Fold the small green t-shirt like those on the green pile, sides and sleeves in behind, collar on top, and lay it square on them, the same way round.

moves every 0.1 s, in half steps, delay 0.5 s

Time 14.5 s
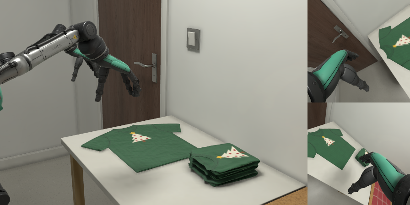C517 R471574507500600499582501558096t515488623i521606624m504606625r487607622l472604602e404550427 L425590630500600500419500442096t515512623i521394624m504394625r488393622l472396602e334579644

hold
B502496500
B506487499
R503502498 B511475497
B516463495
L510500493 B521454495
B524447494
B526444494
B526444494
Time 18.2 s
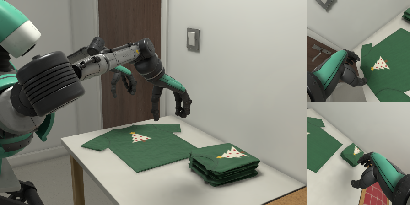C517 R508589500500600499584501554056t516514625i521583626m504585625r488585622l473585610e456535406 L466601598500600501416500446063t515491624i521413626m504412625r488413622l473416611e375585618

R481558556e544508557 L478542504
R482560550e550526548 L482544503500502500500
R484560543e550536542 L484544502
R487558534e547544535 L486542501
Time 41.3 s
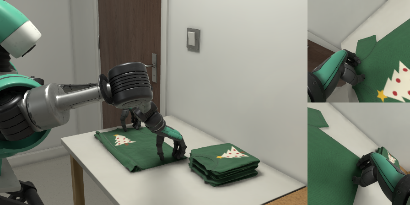C517 R514642543500600500586500551037t515521625i521573625m504573625r487574621l473576609e486553455 L475642612500600500414500449037t515479624i521427625m504427625r488426622l472424609e370600615

hold
Lt500500501
R500502500t500502500i500498500m500498500r500497500l500497500 Lt500498500i500502500m500502500r500503500l500503500
Rt500504500i500496500m500496500r500495500l500494500 Lt500495500i500505500m500505500r500505500l500505500
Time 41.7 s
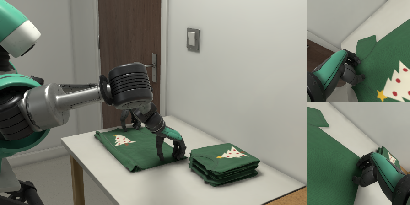C517 R514642543500600500586500551037t515521624i521573625m504573625r487574621l473576609e487554454 L475642612500600500414501449037t515480624i521427625m504427625r488426622l472424609e370599615

R500504500i500496500m500496500 Lt500495500r500505500l500505500
Ri500496500m500496500r500495500l500495500 Li500505500m500505500r500505500l500505500
Rt500503500i500496500m500496500r500495500l500495500 Lt500496500i500505500m500505500r500505500l500505500
Ri500496500m500496500r500495500l500495500 Lt500495500i500505500m500505500r500505500l500505500
Ri500496500m500496500r500495500l500495500 Li500505500m500505500r500505500l500505500
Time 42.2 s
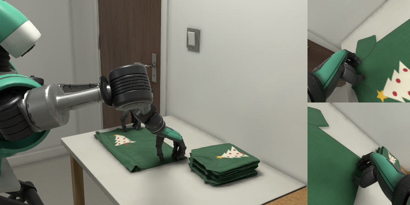C517 R514643542500600500586500551033t515523624i521571625m504571625r488570621l472572609e487554454 L475642612500600500414501449032t515477624i521430625m504430625r488430622l472428609e370599615

Rt500503500i500496500m500496500r500495500l500495500 Lt500495500i500505500m500505500r500505500l500505500
Rt500503500i500496500m500496500r500495500l500495500 Lt500495500i500505500m500504500r500505500l500505500
Rt500504500i500496500m500496500r500495500l500495500 Lt500495500i500505500m500505500r500505500l500505500
Rt500504500i500496500m500496500r500495500l500495500 Lt500495500i500505500m500505500r500505500l501505500
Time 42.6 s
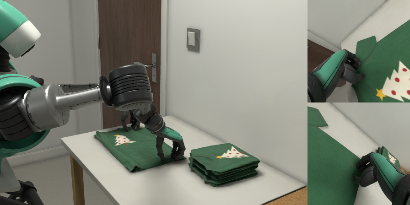C517 R514643542500600500586500551026t515525624i521566625m504566625r488564621l472566609e487554454 L475642612500600500414500449022t515473624i521435625m504436625r488436622l472434609e370599615

Rt500504500i500496500m500496500r500495500l500495500 Lt500494500i500505500m500505500r500505500l501505500
Rt500504500i500496500m500496500r500495500l500495500 Lt500494500i500505500m500505500r500506500l500505500
Rt500505500i500496500m500496500r500495500l501495500 Lt500494500i500506500m500505500r500506500l500505500
Ri500495500m500496500r500495500l501495500 Lt500493500i500506500m500505500r500506500l500505500
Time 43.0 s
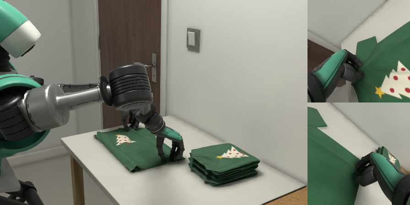C517 R513643543500600500586500551019t515528624i521561625m504561625r487558622l472560609e487554454 L475642612500600500414500449011t515468625i521441625m504442625r488442622l472440609e370599615

Rt500505500i500495500m500496500r500495500l500495500 Lt501492500i500507499m500506500r500505500l500505500
Rt500505500i500495500m500496500r500496500l500496500 Lt501493499m500506499l500504500
Rt500506500i500495500m500495500 Lt502481493i499510496m500505497
Rt500506500i500494499m500495500 Lt503468486i498517493m501508495
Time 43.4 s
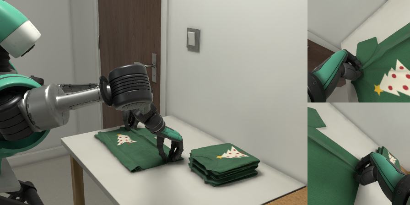C517 R513642543500600500586500551011t515531624i521557625m504557625r487553622l472554609e487554454 L475641612500600500414500449002t514464625i521446626m504447626r487448622l472445609e370599615

Rt500507499i500494498m500495500 Lt505459478i497523489m501511493
Rt500509497i499495498m500498499 Lt505460479m501511494
Rt502523492i498488496m500495497
Rt504535484i497481492m501491495 L498508501
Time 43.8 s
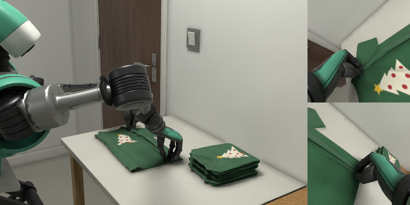C517 R514642543500600500586500551004t515534625i521553626m504552625r487548622l472549609e487554454 L475641612500600500414500449000t515463626i521448626m504449626r487453622l472451609e370599615

Rt505538481i498479490m501490494
hold
Rt504537481i497480490m500489494
hold
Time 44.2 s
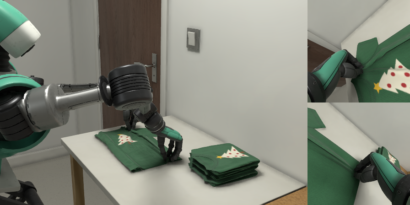C517 R513642543500600500586500551000t515535625i521551626m504551626r487547622l472549609e487554454 L475641611500600500414500449000t515461625i522448626m502450625r487453622l472451609e370599615

hold
hold
hold
hold
hold
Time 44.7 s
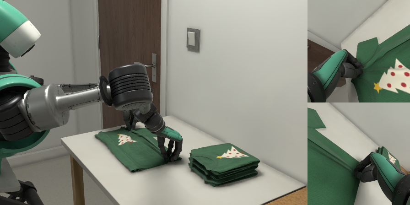C517 R513642543500600500586500551000t515537625i521550626m504551626r487547622l472549609e487554454 L475641611500600500414500449000t515461625i522448626m502450625r487453622l472451609e370599615

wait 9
R501498502 L500502500
R500492500 L500496500
R498486497 L496488498
R493480493 L490480497
R486474491 L484474492
R482472488 L480472490
R478472486 L477470489
R478472486 L476472488
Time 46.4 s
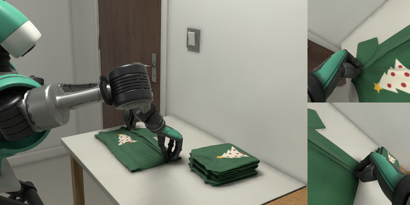C517 R513641542500600500586500551000t515539624i522551626m504551625r487547622l472549609e486553453 L475641611500600500414500449000t514461625i522448626m502450625r487453622l472451609e370599615

R479474485 L479474488
R482478488 L481478491
R490488493 L488488494
hold
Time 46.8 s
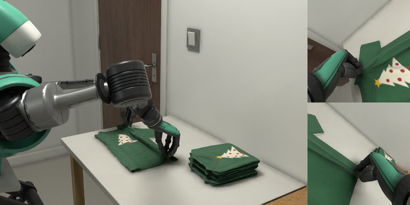C517 R510635540500600500586500551000t515539624i522551626m504551625r487547622l472549609e485550450 L471635609500600500414500449000t514461625i522448626m502450625r487453622l472451609e367597616

hold
hold
hold
hold
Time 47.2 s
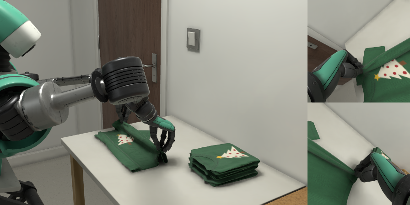C517 R506631538500600500586500551000t515539624i522551626m504551625r487547622l472549609e484547446 L467630607500600500414500449000t514461625i522448626m502450625r487453622l472451609e364595617

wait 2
R492492496 L492492496
R484484492 L486484491
R479478488 L480478490
R478476486 L478476486
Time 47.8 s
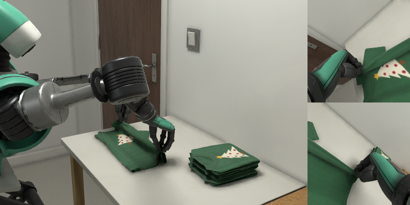C517 R506631538500600500586500551000t515539624i522551626m504551625r487547622l472549609e484547446 L467631607500600500414500449000t514461625i522448626m502450625r487453622l472451609e364596617

R475474483 L474472484
R473470483 L473470483
R470468482 L470470482
R469468481 L467468482
R469468481 L467466482e480478507
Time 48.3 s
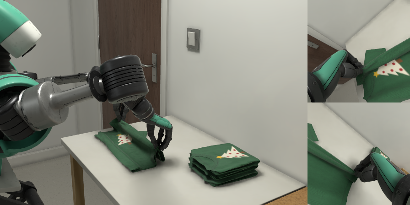C517 R502627535500600500586500551000t515539624i522551626m504551625r487547622l472549609e483545443 L463627605500600500414500449000t514461625i522448626m502450625r487453622l472451609e362594618

R469466481 L470466482
R469468481 L470468482
R470470482 L470470482
R474472484 L472472486
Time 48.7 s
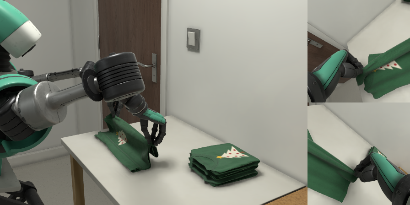C517 R496620532500600500586500551000t515539624i522551626m504551625r487547622l472549609e481543438 L457620601500600500414500449000t514461625i522448626m502450625r487453622l472451609e358592619

R477474485 L478474486
R481480487 L479478488
R483484490 L483482490
R491490494 L491490494
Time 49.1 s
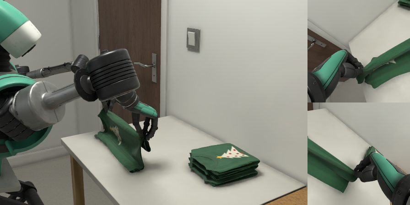C517 R490614528500600500586500551000t515539624i522551626m504551625r487547622l472549609e478541433 L451614598500600500414500449000t514461625i522448626m502450625r487453622l472451609e354588620

R496496498
hold
hold
hold
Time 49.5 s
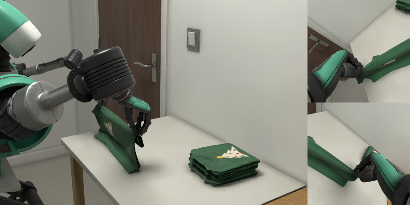C517 R486609525500600500586500551000t515539624i522551626m504551625r487547622l472549609e476539429 L446609595500600500414500449000t514461625i522448626m502450625r487453622l472451609e352586620

hold
hold
hold
R504502502498500501500 L504502502498500501500
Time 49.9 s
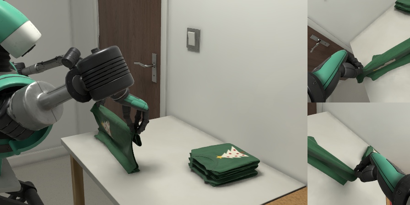C517 R485608525500600500586500551000t515539624i522551626m504551625r487547622l472549609e476539429 L445608594500600500414500449000t514461625i522448626m502450625r487453622l472451609e352586620

R508504504498500504500e506508505 L508504504498500504500
R512506506497500507500 L510506507496500505500
R513506508497500507500 L511506509497500507500
R513508508496500505500 L513508508497500507500
R513510508495500506500 L513510508496500508500
R513514508496500508500 L514514509496500508500
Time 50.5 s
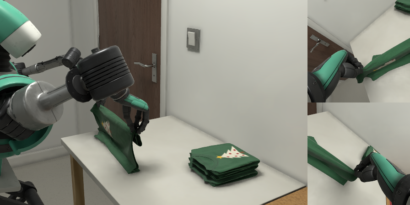C517 R485609525499600499586501551000t515539624i522551626m504551625r487547622l472549609e476540430 L446609594499600499414499449000t514461625i522448626m502450625r487453622l472451609e353586620

R516516508496500508500 L517516510496500508500
R519518509494500509500 L517520510496500508500
R518520512494500509500 L517522510494500509500
R518524512494500509500 L518524512494500509500
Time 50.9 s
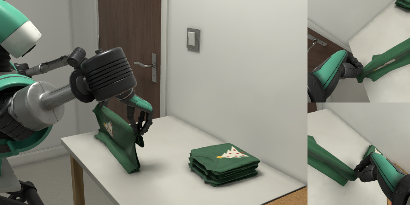C517 R488611527494600496586507551000t515539624i522551626m504551625r487547622l472549609e478540433 L449610596494600497414493449000t514461625i522448626m502450625r487453622l472451609e357587620

R518526512494500509500 L521526512494500509500
R520528510494500509500 L521528512494500509500
R521528512494500509500 L519530513494500509500
R521530512495500511500 L521530512493500510500
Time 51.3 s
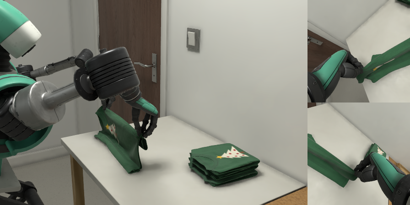C517 R491614528488599492585515551000t515539624i522551626m504551625r487547622l472549609e479541437 L452614598488599493415486449000t514461625i522448626m502450625r487453622l472451609e362589619

R521530512495500511500 L521530512494500512500
R521530512494500509500 L521530512494500509500
R521528512495500506500 L521530512497500507500
R519526513498500504500 L519528513
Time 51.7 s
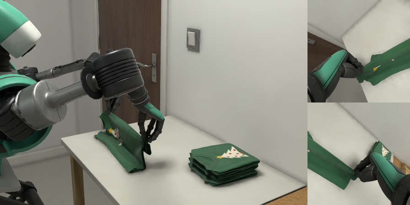C517 R495621531480597487583524550000t515540624i522551626m504551625r487547622l472549609e482543442 L457621601480597488417476450000t514460625i522449626m502450625r487453622l472451609e367591618

R519524513 L519524513500500500500
R520524510 L520522510
R520522510 L520522510
R518522512 L518522512
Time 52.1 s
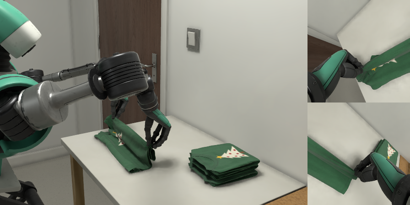C517 R499627533473595484581531549000t515540624i522551626m504551625r487547622l472549609e484546448 L460627603473595484418469451000t514460625i522449626m502450625r487453622l472451609e373593616

R517520510 L518520512
R516518508 L517518510
R517514510 L517514510
R516512508 L514512509
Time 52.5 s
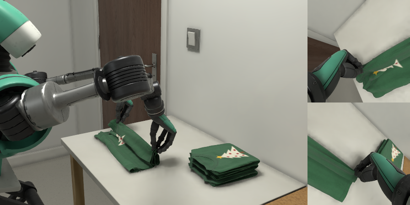C517 R503632536472594483581533549000t515540624i522551626m504551625r487547622l472549609e485549453 L465632606472595483419468452000t514460625i522449626m502450625r487453622l472451609e376595615

R514512509 L514512509e512494496
R513510508e504514512 L516510508
R513510508e503514508 L513508508
R512510506e504516509 L510510507
